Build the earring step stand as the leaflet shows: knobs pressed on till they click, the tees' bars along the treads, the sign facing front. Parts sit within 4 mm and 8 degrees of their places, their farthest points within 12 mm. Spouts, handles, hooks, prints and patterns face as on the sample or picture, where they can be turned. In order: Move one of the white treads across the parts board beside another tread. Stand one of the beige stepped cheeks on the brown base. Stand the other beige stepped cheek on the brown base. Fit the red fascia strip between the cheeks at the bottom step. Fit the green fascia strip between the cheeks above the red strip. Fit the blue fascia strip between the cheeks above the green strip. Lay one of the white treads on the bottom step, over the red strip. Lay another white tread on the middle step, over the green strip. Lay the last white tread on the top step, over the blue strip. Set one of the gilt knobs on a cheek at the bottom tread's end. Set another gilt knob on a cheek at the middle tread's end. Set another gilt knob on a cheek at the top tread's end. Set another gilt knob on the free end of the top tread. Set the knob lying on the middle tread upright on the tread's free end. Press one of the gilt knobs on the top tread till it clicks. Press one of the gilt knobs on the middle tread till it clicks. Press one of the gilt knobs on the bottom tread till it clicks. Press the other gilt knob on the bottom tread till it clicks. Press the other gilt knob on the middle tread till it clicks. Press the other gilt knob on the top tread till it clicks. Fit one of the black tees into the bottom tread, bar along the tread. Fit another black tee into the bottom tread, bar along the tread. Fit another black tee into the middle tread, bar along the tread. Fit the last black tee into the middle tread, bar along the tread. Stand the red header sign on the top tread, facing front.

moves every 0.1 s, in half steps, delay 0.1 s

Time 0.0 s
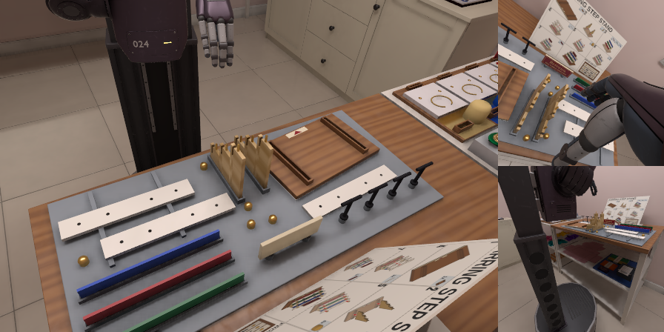C546 R492578410500600500526500403081t513490603i518589604m503590605r489590602l476588586e427504415

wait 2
Ri501500500r500491501l500498501
Rm501500500r500464495l502480506
Ri502500500m502500500r502447472l505455497
Rr502458456l506449473
Rl503469461
Rr501497483l502491469
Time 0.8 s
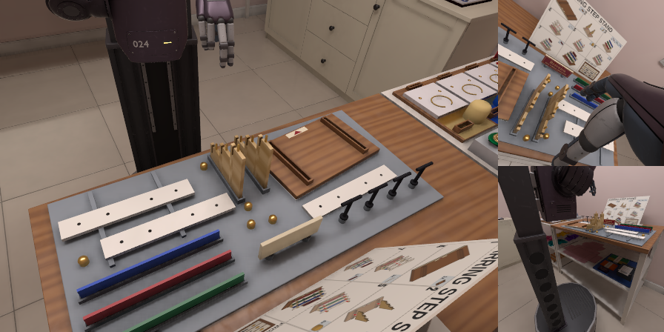C546 R492578410500600500526500403081t513490603i520589604m505590605r491536576l481541582e427504415

Rl500500489
Rr500501496l501500496
B500505506
Rl500501498 B499517520
Rr500500499 B498532537
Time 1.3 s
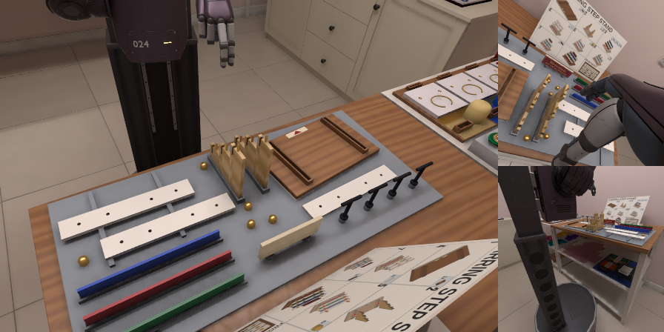C546 R493578410500600500526500404081t513489603i520589604m505590605r492534556l482532551e428504415

R514502505 B497545551
B497552559
B497552561
B497546554
B498533539
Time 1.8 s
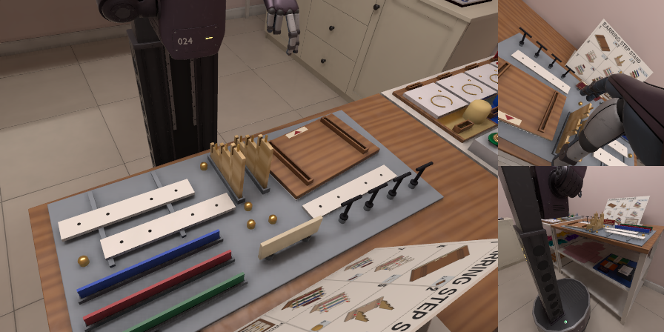C546 R527578429500600500544500410081t513489603i520589604m505590605r492534556l482533550e461504422

B499518521
hold
hold
hold
hold
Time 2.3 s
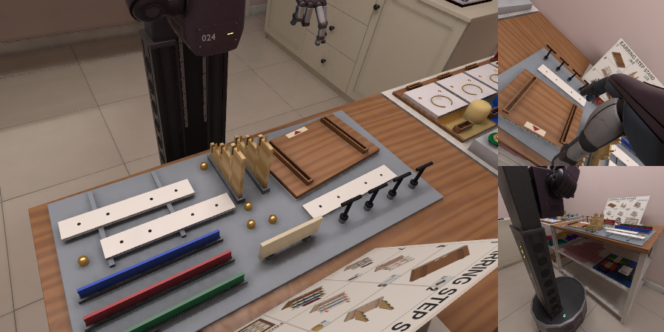C546 R538578438500600500550500414081t513489603i520589604m505590605r492534556l482533550e473504427

hold
hold
hold
R501500498t500501500i500499500m500499500
R508502483t500512501i500485501m500488500e505510480
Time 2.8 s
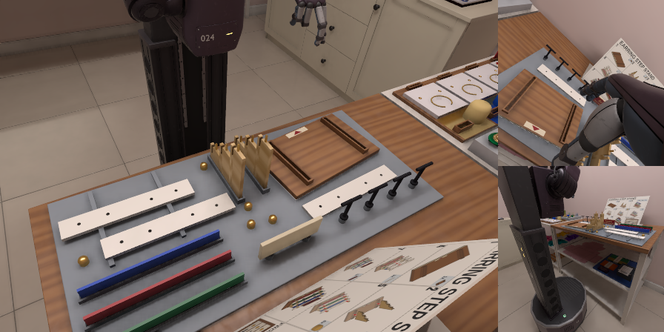C546 R538578439500600500550500414081t513489603i520589604m505590605r492534556l482533550e474504427

R516508467t500512501e508518467
R527520442t500512501m500488500e511524460
R535534425t500506500i500497500m500495500e516530457
R539542416500498500500t500502500m500499500e518538450
R540546412t500510500i500495500m500496500r500500499l500500499e519550444
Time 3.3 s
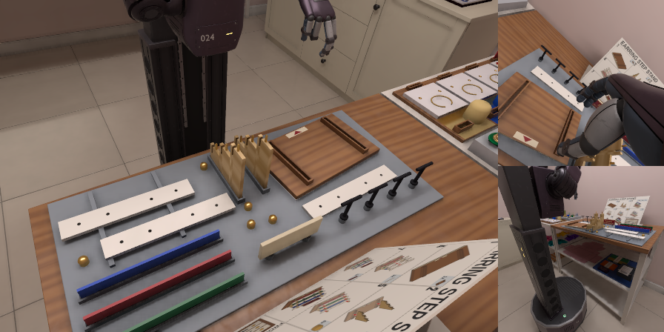C546 R543582427500600500550500414059t513504605i520574605m505575605r492534556l482533550e476509419

R540548412t500501500i500499500m500498500r500499500l501500500
R540550412i500501500r500500501
R540552414r500500501
R539554418498498499500e519562454
R536560421e518572450
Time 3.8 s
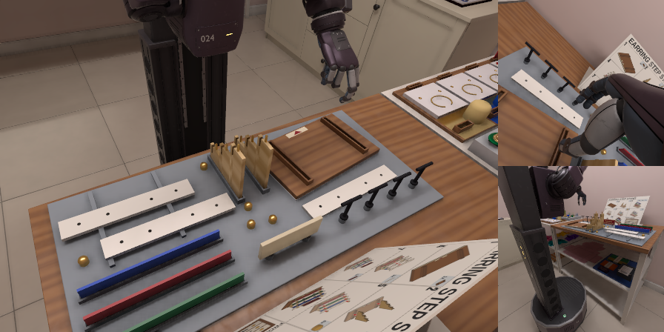C546 R554595404499600501551501414055t513506605i520573605m505573605r492534556l483533550e482523405

R534568423500498498500r500500499e518584450
R533574428e518588458
R529580435e518594465
R526590446e518596473
R520596456e516590482
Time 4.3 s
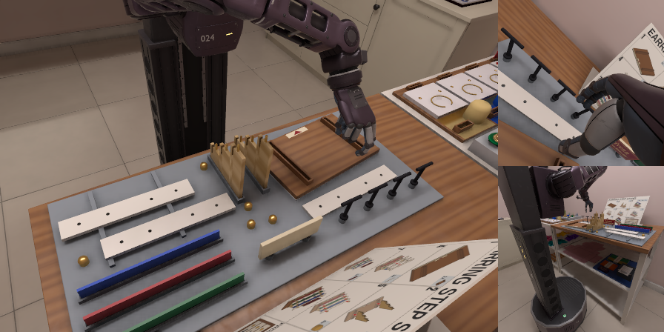C546 R562613384500600501552501415055t513505605i520573605m505573605r492534555l483533550e487545394

R515594471500498498500e513590486
R510590483e513582493
R506572492
R501548498
R500522502
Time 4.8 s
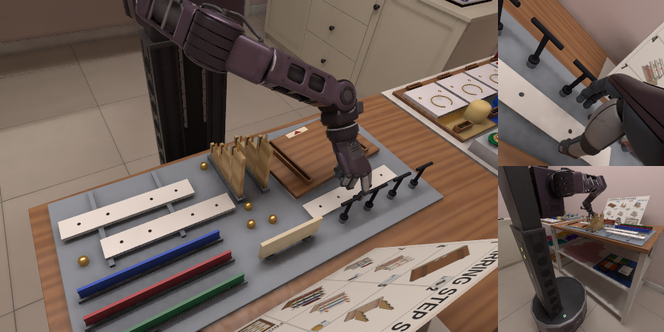C546 R566637376500600501553501415055t513505605i520573605m505573605r492534555l483533550e490566391

hold
R500500502498500500500
hold
R500500502
R500508502
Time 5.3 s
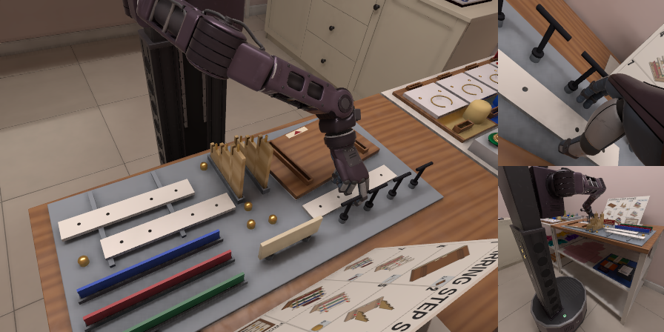C546 R566640376500600500553500415055t513505605i520573605m505573605r492534555l483533550e491568391

R500516502
R500520502
R499518502
R499510504
hold
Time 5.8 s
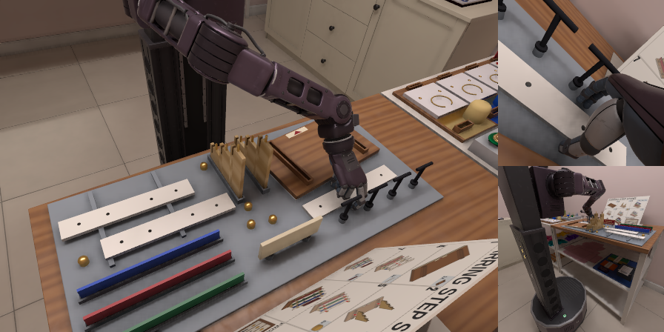C546 R566644376500600500553500415055t513505605i520573605m505573605r492534555l483533550e492571392

R500504502
R500504502
Rt500505500i500496500m500495500
hold
Ri500495500
Rt500505500i500495500m500495500
Rt500505500m500495500
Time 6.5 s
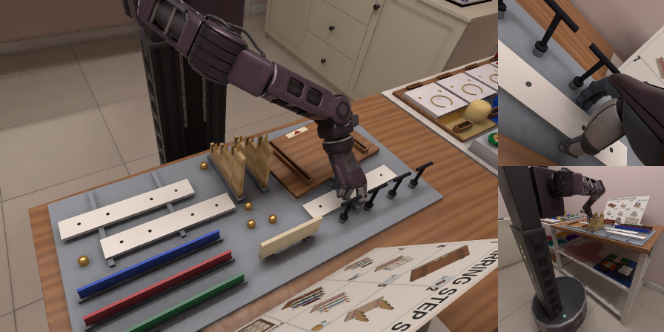C546 R566644376500600500553499415051t513507604i520571605m505570605r492534555l483533550e492571392

Rt500505500i500495500m500495500
Rt500505500m500495500
Rt500505500i500495500m500495500
Rt500501500m500495500
Ri500495500m500501500
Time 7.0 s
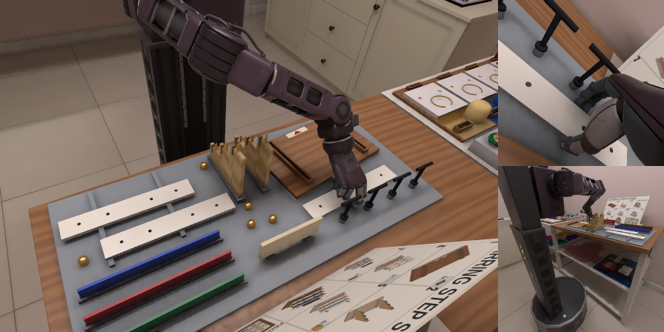C546 R566644376500600500553499415044t513509605i520567606m505564605r492534555l483533550e492571392

Ri500495500m500501500
Ri500495500
hold
Ri500494500
hold
Ri499493499
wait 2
Rt500506500i500497500m500497500
Rt501518498i499492499m500491498r500500498l500500498
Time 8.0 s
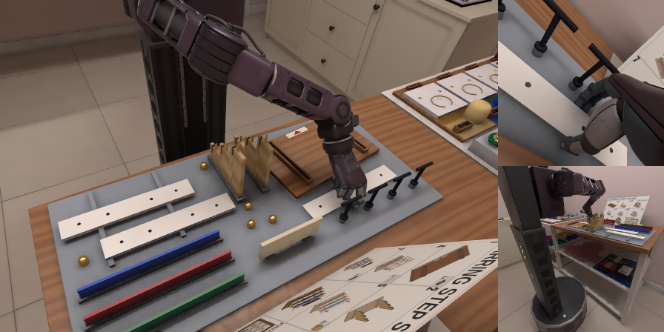C546 R566644375500600499553499415042t512509604i520563605m505565605r492534555l483533550e492571392

Rt502529494i499486497m500486496
Rt503531492i498483496m500487496r500500497l500500498
Rt503531491i498482495m499485495l500500498
Rr500500498
Rr500500498l500500498
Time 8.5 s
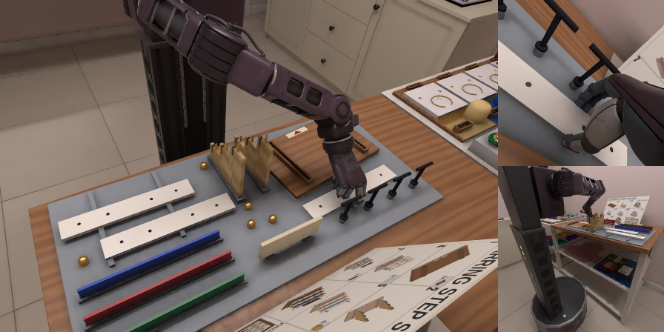C546 R566644376500600500553500415038t512512604i520563605m505563605r492534552l482533547e492571392

Ri499483496r500500498
hold
Rr500500498l500501498
R499502504
R499484504e492500494
R500462502r500501499l500501499e492486494
R500430500
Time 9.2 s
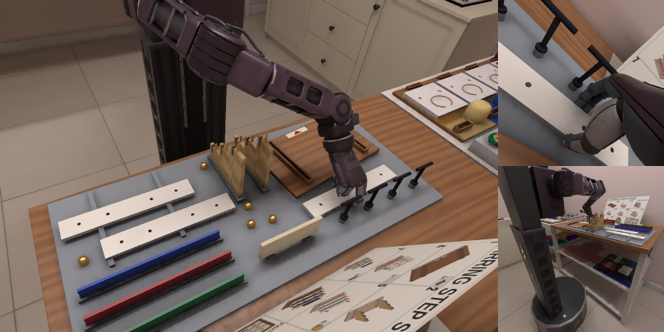C546 R566642376500600500553500415038t513512604i520563605m505563605r492533549l482534544e491571391

R500406502
R499394504
R499392502r499501499l500500499
R500392502
R500402502
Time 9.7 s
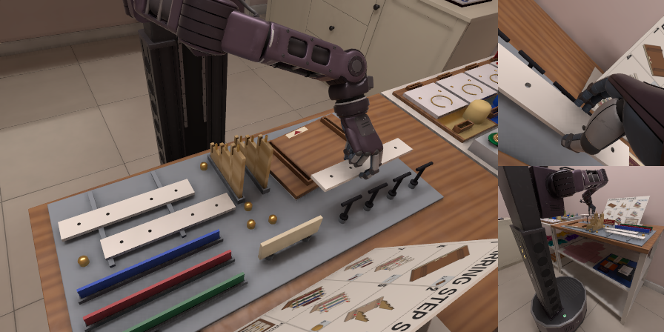C546 R566617376500600500553500415038t513512604i520563605m505563605r492535548l482535543e488557390

R500426502
R500450502
R500474502
hold
hold
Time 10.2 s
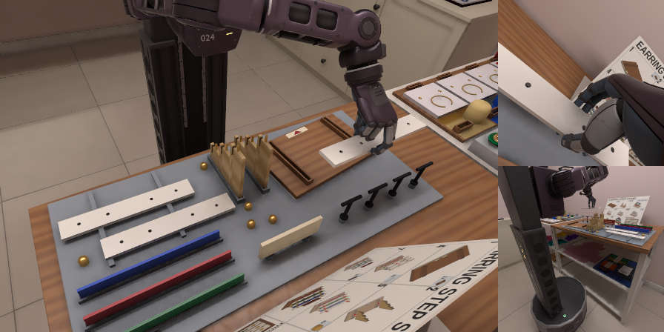C546 R566602376500600500553500415038t513512604i520563605m505563605r491535547l481535543e486548392

hold
hold
hold
R499498504
hold
hold
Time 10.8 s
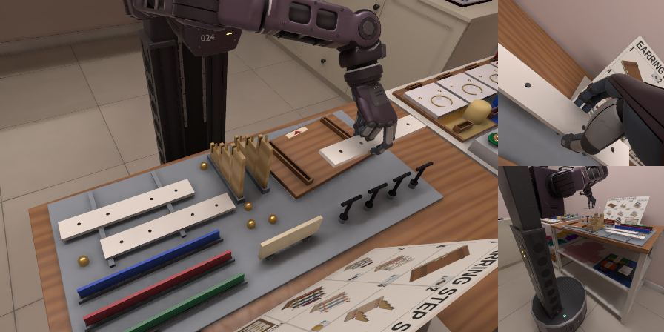C546 R566603376500600500553500415038t513512604i520563605m505563605r491535547l481535543e486548392

hold
B497497500
B490489500
B480479500
B470469500
Rt502531492r500501499 B462463500
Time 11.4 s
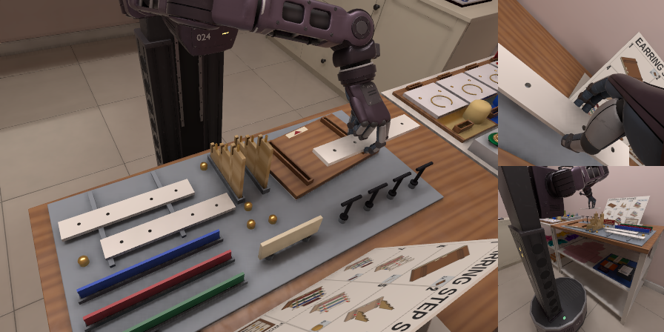C546 R561603377499600500553500415038t513512604i520563605m505563605r491535547l481535543e480548393

B459460500
B460460499
B465464499
B471471500
B481480500
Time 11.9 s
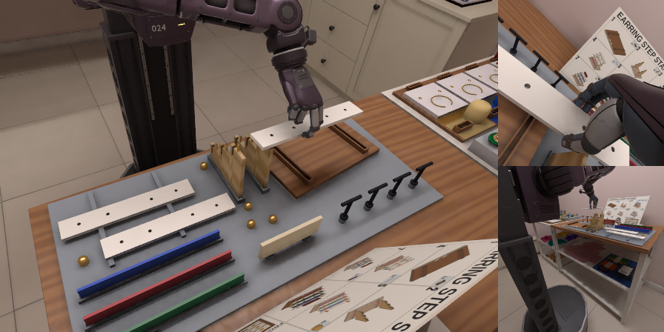C546 R531602385500600500553500415038t512512604i520562605m505563605r491536547l481535542e451548400

B492491500
hold
hold
R485492498 B500499500
R455482495
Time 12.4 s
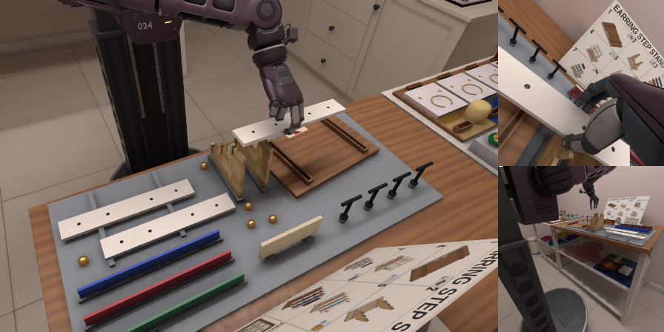C546 R525603386500600500553500415038t512512604i520562605m505563605r491536547l481535542e445548402

R424486492
R404502487
R395514483502502500500
R388520483
R387524485502502500500
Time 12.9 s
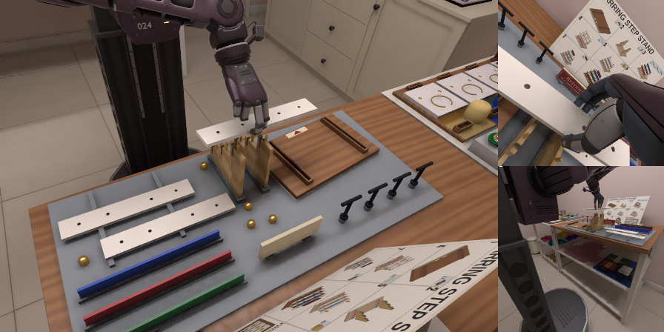C546 R505602383501600500552500415038t512512604i520562605m505563605r491536547l481535542e426545395

R389526487
R391528486
R391530484500502500500e392516498
R391532484
R393536486502502500500
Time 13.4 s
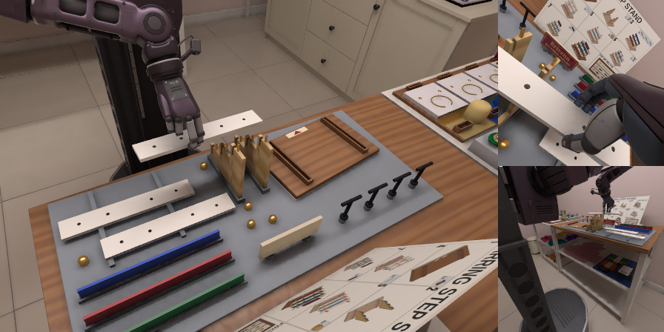C546 R475609378502600500551499414038t512512604i520562605m505563605r491536547l481535542e397549391

R398544487
R401552486
R408560486500502500500
R417570490
R434582492502502501500
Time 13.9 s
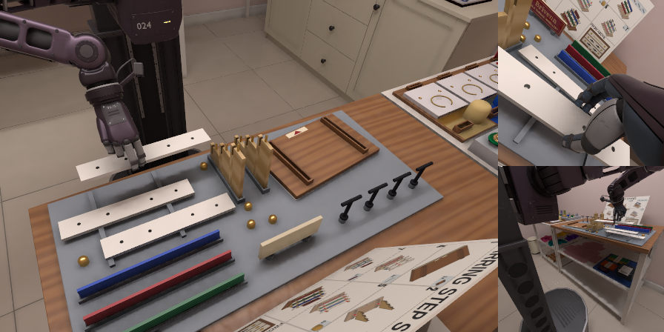C546 R448622374503600501550500414038t512512604i520562605m505563605r491536547l481535542e370559396

R453586495
R474574496500502500500t504532491i498483496m500486496
R492552500
R500526502
Re496514501
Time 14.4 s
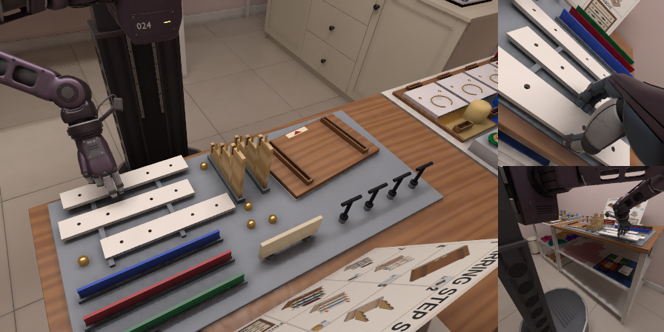C546 R437642372503600502549501413038t512512604i520562605m505563605r491536547l481535542e363570399

R500502502
hold
Rt503524494i498487497m500489497
R499504502t501509499i499496499m500496499
R497502505502500500500t500499500i500501500m500501500
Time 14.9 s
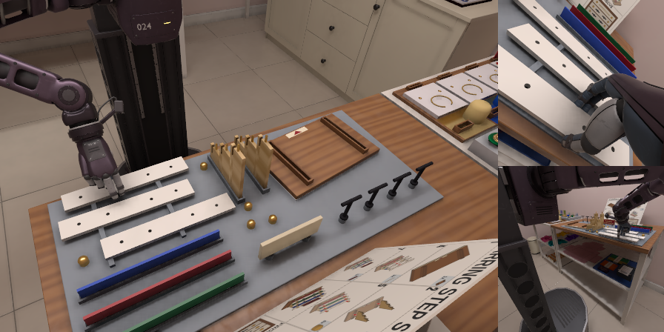C546 R437642372503600502549500413039t512511604i520562605m506563605r491536547l481535542e362571399

R497492505t500497500i500503500m500503500
R499482502t500495500i500504500m500504500
R500474502t500492500i500511500m500511500r500499503l500499503
R502474501t500495500i500509500m500508500
R502484501t500498500i500505500r500499506l501498505
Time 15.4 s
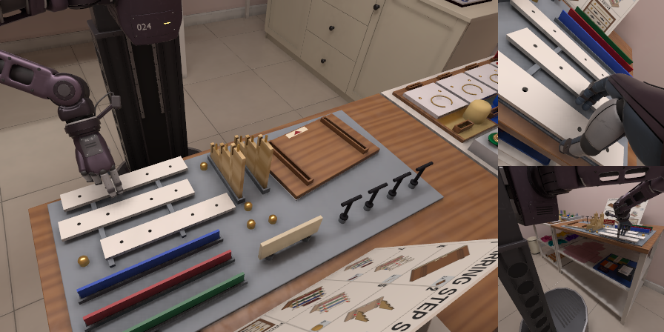C546 R436639373503600503549501413055t512504604i520572606m506572605r491535548l481534544e361570400

Rt501501500r500499503l501499502
Rl500500501
Rr500500502l500500501
Rt500501500
hold
R502498501r500500502l501500501
Rl501500501
R502498501l500500501
R502498501l500500501
Rl500500501
hold
